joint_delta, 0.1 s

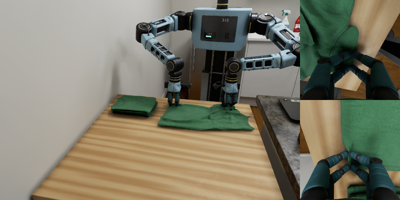R joints 81 39 -109 100 -102 67 -125, 440 -145 863, 0 0 -100, 98 18 0, 0, tips 19 -10 129, 19 6 127, -19 8 128, -19 -8 128. L joints 60 45 -91 120 -120 81 -75, 347 125 863, 0 0 -100, -88 -47 0, 0, tips 19 10 128, 19 -6 127, -19 -5 127, -19 6 127. Torso joints 762. Base. Camera 1530 210 1425, -82 -38 -43, -41 91 -2

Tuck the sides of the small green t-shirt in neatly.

R503506501506502501499499t500514494i500481490m500480489r500522488 L503505501512503505498500t500487494i500517490m500516491r500482490 B500500500
